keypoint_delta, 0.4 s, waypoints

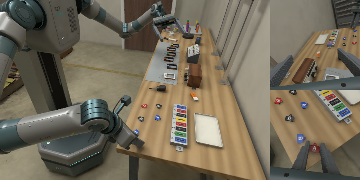R 24 528 403, 46 82 33, 59 0 -81, 29. L 225 310 957, 29 35 -89, -95 21 -23, 128. Camera 1284, 2 59 81, 100 -3 0

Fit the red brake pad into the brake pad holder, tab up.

R518501483477500506453500563 L500500500500500500500500500
